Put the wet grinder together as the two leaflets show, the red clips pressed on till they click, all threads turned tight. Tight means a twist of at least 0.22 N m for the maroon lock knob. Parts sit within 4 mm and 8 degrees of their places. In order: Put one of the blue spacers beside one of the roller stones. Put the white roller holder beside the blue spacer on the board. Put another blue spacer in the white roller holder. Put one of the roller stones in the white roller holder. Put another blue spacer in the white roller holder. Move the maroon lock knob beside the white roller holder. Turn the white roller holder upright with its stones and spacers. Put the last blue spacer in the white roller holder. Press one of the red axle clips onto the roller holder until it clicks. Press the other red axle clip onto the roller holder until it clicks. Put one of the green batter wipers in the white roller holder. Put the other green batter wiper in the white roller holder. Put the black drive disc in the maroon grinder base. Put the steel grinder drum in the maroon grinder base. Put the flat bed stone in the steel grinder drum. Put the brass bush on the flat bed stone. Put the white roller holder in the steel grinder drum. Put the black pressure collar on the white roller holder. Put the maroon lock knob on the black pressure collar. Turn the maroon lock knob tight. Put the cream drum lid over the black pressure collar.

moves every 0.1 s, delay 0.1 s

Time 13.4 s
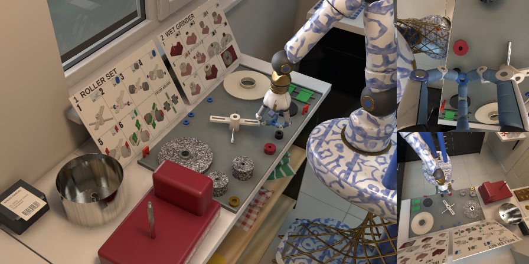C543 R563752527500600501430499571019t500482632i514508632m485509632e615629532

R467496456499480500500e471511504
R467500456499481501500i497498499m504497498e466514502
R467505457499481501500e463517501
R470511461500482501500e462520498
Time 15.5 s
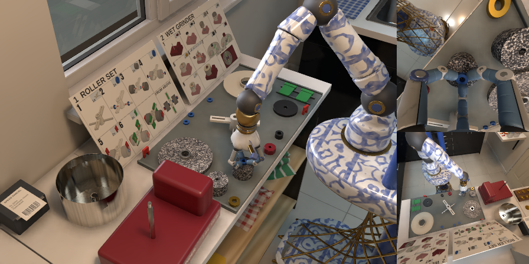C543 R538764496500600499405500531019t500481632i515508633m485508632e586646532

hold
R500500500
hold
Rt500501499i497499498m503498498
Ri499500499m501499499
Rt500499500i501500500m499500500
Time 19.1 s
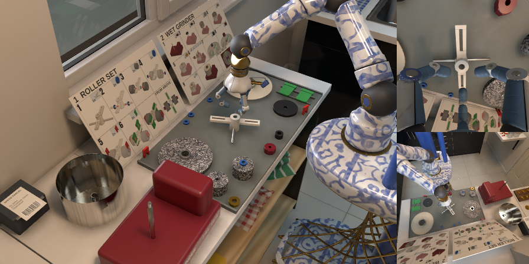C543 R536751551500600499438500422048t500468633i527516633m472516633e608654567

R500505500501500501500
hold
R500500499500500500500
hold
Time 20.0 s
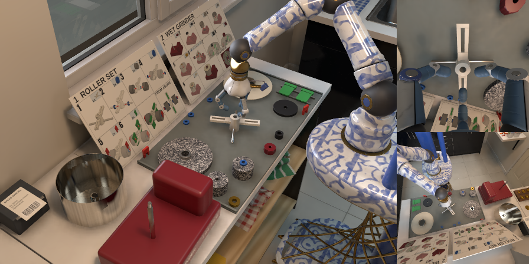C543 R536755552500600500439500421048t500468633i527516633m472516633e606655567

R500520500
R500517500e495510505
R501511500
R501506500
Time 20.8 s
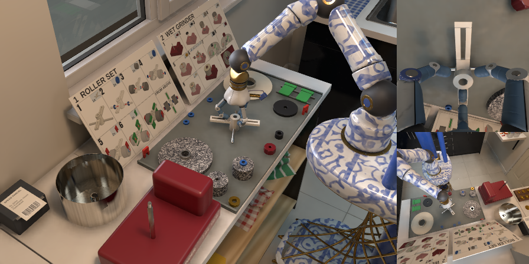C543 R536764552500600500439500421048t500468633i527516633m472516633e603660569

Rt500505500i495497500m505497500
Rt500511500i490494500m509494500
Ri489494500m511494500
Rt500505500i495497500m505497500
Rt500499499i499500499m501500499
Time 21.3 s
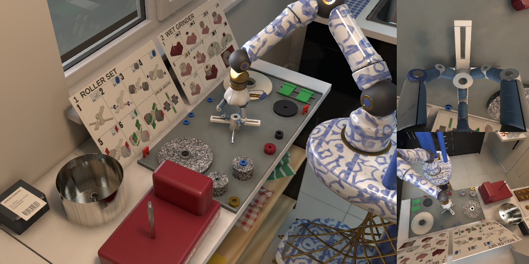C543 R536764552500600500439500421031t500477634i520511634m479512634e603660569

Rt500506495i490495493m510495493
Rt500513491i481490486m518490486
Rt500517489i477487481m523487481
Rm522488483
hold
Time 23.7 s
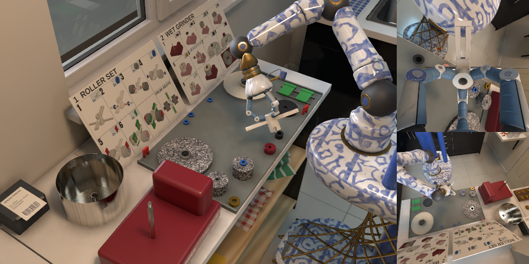C543 R563739522542571444443473423029t500477632i519511632m480511632e611668578

R497489474474506499500
R491489477474508502500e506541518
R486489480475509504500
R481490485476511507500
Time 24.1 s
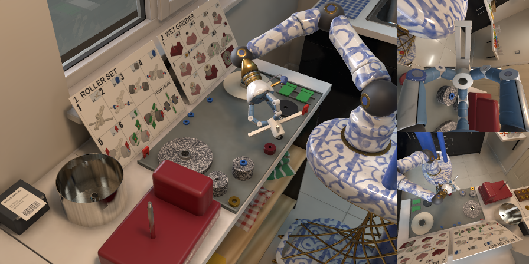C543 R562734510538544419437448442029t500477632i519511632m480511632e612682585

R477492489478513509500
R474494493480515510500
R471497498482517512500
R471502501484516513500
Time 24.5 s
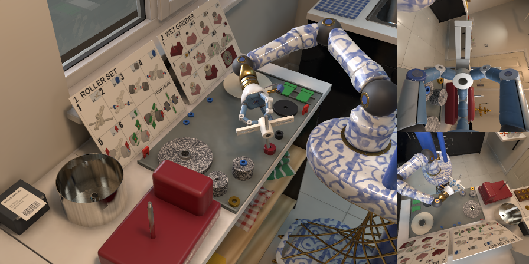C543 R552729505518519404438426473029t500477632i519511632m480511632e616699590

R473508502487515512500
R480513502491512508500i478486482m521487485
R490515501495507505500
R496513500
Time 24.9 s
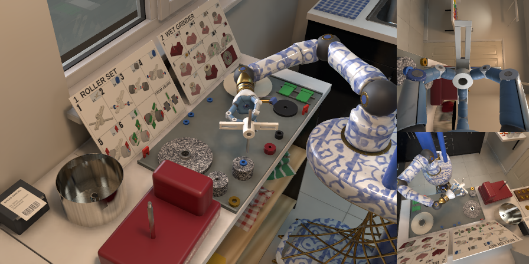C543 R540731505497502400448414500029t500477632i519511632m480511632e619715591

R499509500
hold
hold
R500500499
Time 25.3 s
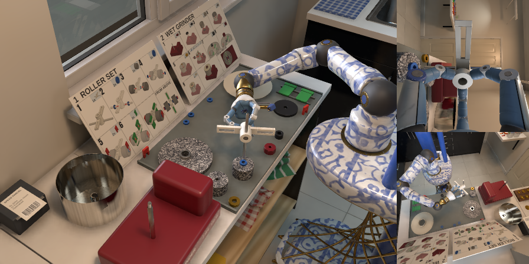C543 R539735505495500400450413503029t500477632i519511632m480511632e620719591

hold
hold
hold
R501504501500499500500
R502508501500498501500
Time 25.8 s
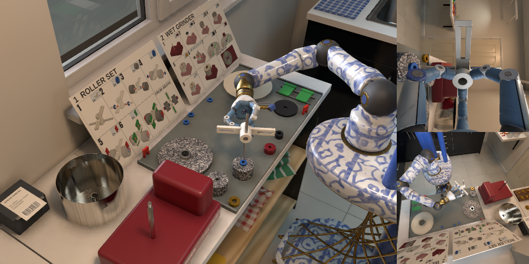C543 R539736505494500400450413503029t500477632i519511632m480511632e620719591

R502509501
R501507500501499501500
R501504500
hold
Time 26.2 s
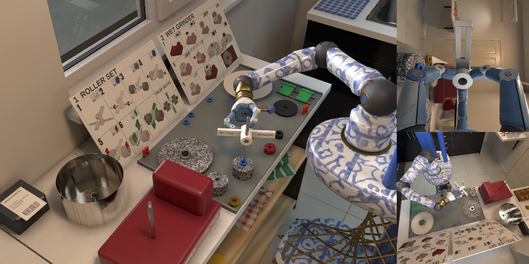C543 R540739506497501400451413501029t500477632i519511632m480511632e619721590

R500500500
Ri479485482m521488485
hold
R500502500
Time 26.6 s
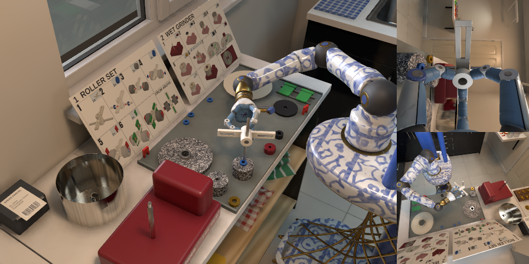C543 R540740506497501400451413501029t500477632i519511632m480511632e619721590

R500504500
R500505499
R500505499
R500504501
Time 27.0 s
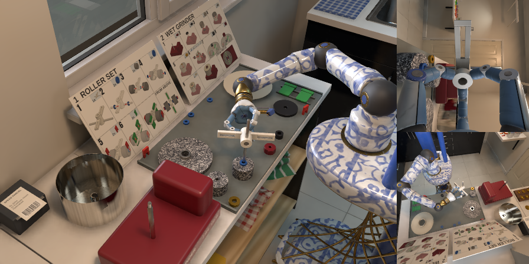C543 R540741505497501400451413501029t500477632i520511632m480511632e618721590

R500504502
R501504501
R501505500
R500505500
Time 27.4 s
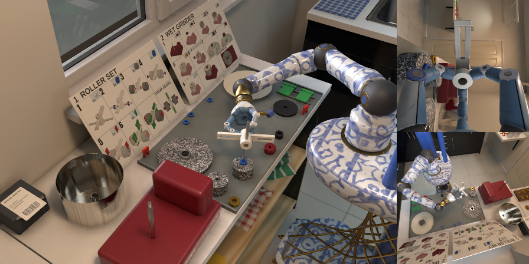C543 R540743506497501400451413501029t500477632i520511632m480511632e618723590

R500499500
hold
hold
hold
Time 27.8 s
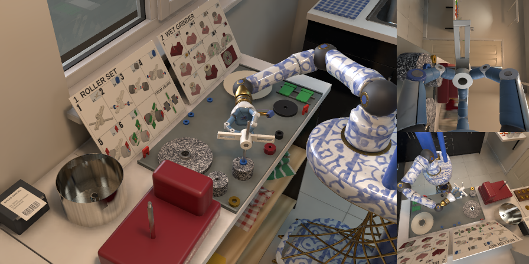C543 R540743506497501400451413501029t500477632i520510632m481511632e618723590

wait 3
R500500500
R500501500
hold
hold
R500501499t500517488i478485481m519487486
hold
R499499500
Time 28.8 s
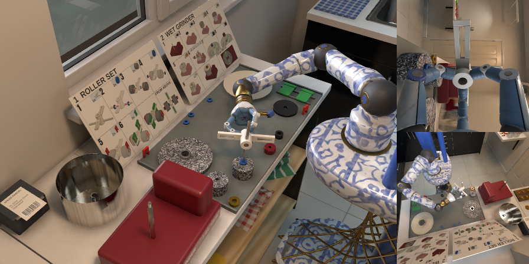C543 R540744506497501400451413501029t500477632i520510632m481511632e618723590

hold
R500499500
R501498501
R502499501
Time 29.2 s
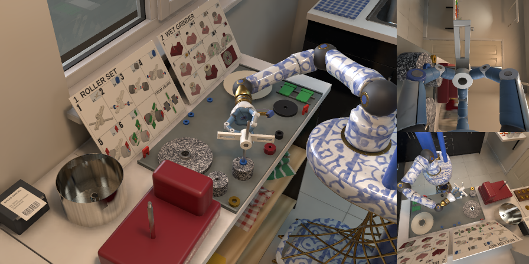C543 R540743506497501400451413501029t500477632i520510632m481511632e618723590

hold
R500501500
R500501500
hold
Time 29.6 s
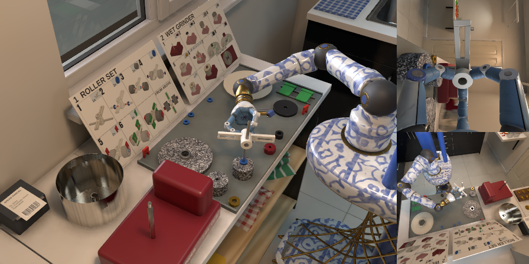C543 R540743506497501400451413501029t500477632i520510632m481511632e619723590

R500501499
hold
R499500500
R500499499
R501499498
R500498498
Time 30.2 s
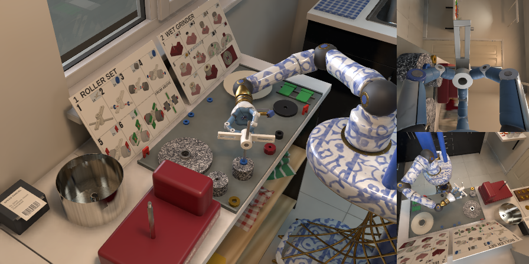C543 R540743506497501400451413501029t500477632i520510632m481511632e619723590

hold
hold
R500500500
R500501500
hold
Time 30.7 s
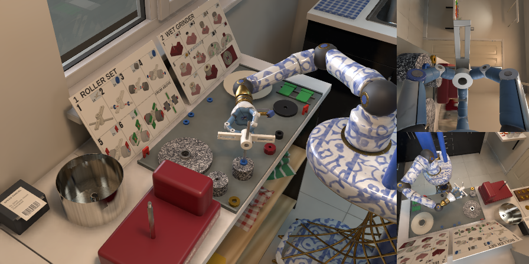C543 R540743506497501400451413501029t500477632i520510632m481511632e618722590

R500501500
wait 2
Rt500518487
R500500500m518486487
R499499500
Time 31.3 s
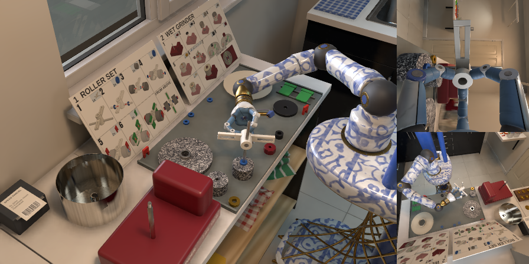C543 R540743506497501400451413501029t500477632i520510632m481511632e618723590

R498499500
R498498500
R500498501
R501500502
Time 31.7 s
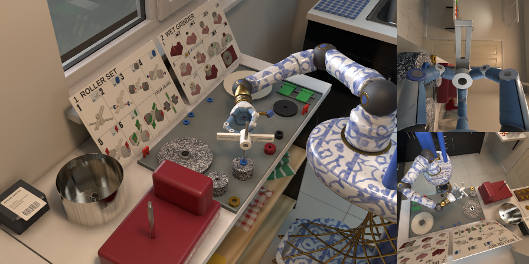C543 R540743506497501400451413501029t500477632i519511632m480510632e618722590

hold
R500501500
Rm520488486
hold
R499501499
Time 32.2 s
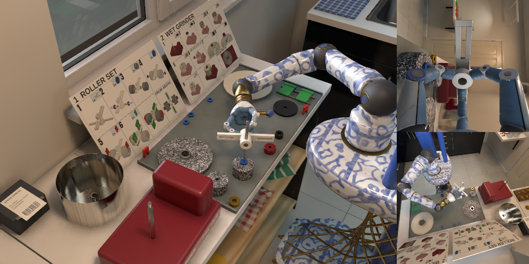C543 R540743506497501400451413501029t500477632i519511632m480510632e618722590

R500500499
R500499501
hold
R501498501
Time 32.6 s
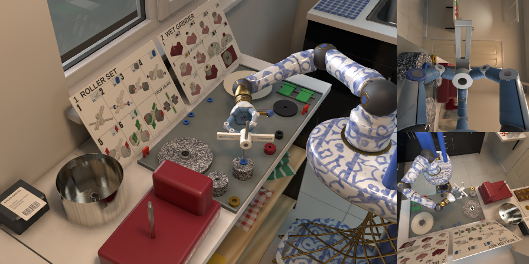C543 R540743506497501400451413501029t500477632i519511632m480510632e618722590

R502498501
hold
R501500500
R500501499
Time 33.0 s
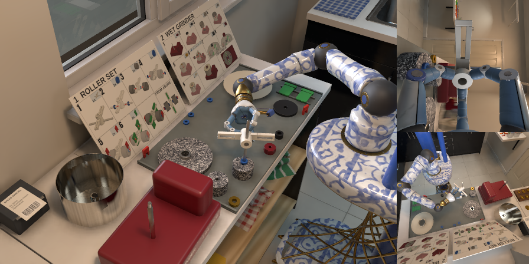C543 R540743507497501400451413501029t500477632i519511632m480510632e619722590

R500501500
R500501500
hold
R500501500
R500501499
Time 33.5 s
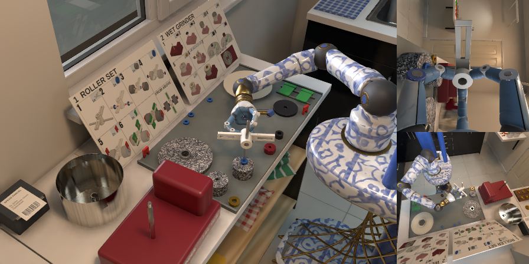C543 R540743507497501400451413501029t500477632i519511632m480510632e619722590

R500500499
R501499499
R501499499
R501498499i479484481m520489487
R501498498
R501499499
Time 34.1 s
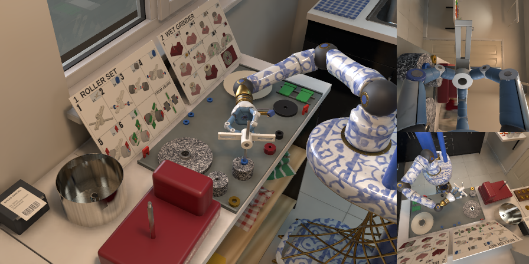C543 R541743506497501400451413501029t500477632i519510632m480510632e619722590

hold
R500501500
R500501500
R500501500
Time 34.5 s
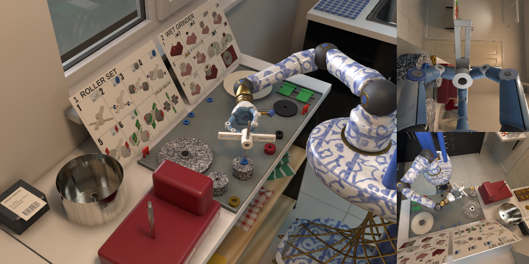C543 R541743506497501400451413501029t500477632i520510632m480510632e619722590

R500501500
hold
R500501500
hold
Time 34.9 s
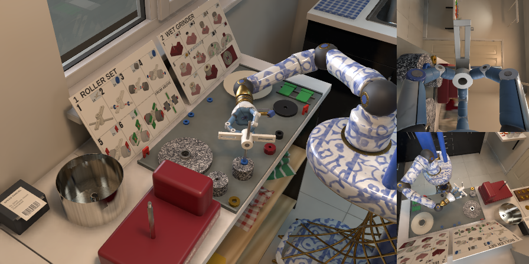C543 R541743506497501400451413501029t500477632i520510632m481511632e619722590

R500499498
R500499499
R500500500
R500501501
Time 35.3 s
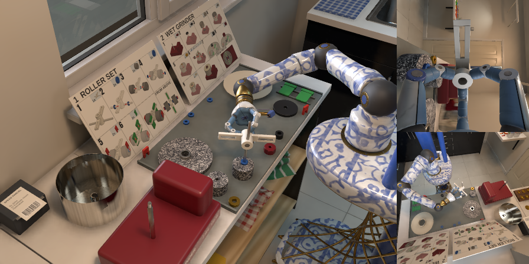C543 R541743506497501400451413501029t500477632i520510632m481510632e619722590

hold
R500502500
R500502499
R499500497
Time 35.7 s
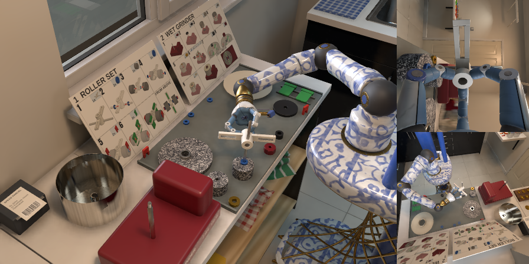C543 R541744506497500400451413501029t500477632i520510632m481511632e619723590

R499500498m518488487
R500500500
hold
hold
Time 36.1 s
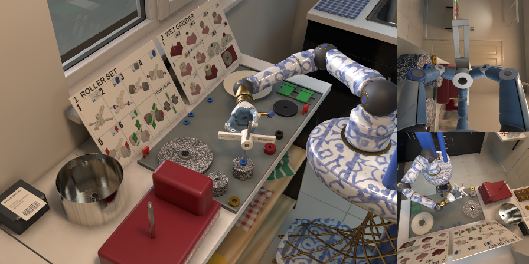C543 R541744506497501400451413501029t500477632i520510632m481511632e619722590

R500501500
hold
R500501499i479485482m517488488
R500500498
R498499498
R499499500
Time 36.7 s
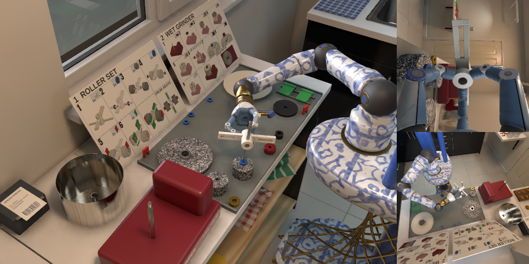C543 R540743506497501400451413501029t500477632i520510632m481511632e618723590

hold
R500500501
R500501500
R500502500
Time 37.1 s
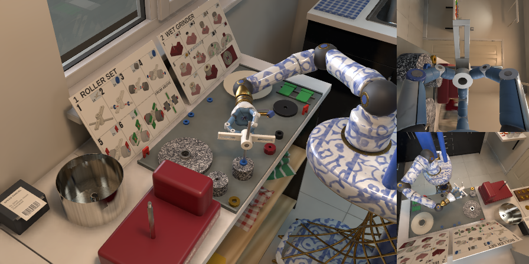C543 R540743506497501400451413501029t500477632i520510632m481511632e618722590

R500501499
R499500498
R498499498
R499500500
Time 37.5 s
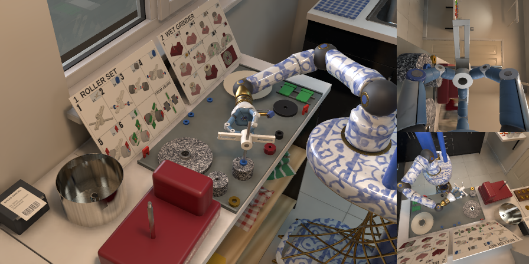C543 R540743506497501400451413501029t500477632i520510632m481511632e618723590

hold
R501500501
hold
R500501500
hold
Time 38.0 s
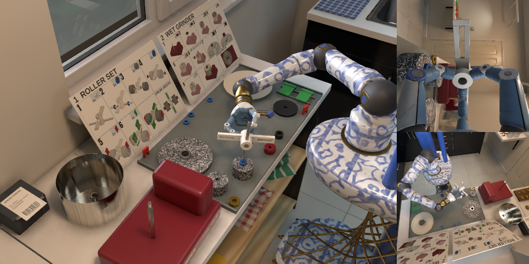C543 R540744506497501400451413501029t500477632i520510632m481510632e618723590

R500501500
R500501501
hold
R500500500499500500500
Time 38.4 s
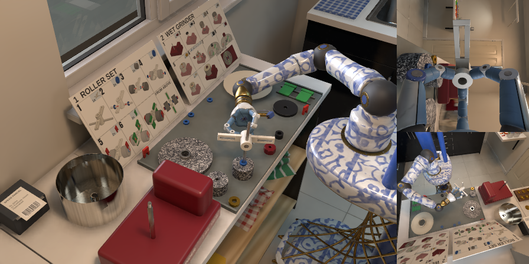C543 R540744506497501400451413501029t500477632i520510632m481510632e618723590

R500501500
R500501500499500500500i479485482m516488489
R500501500499500500500
R500501500
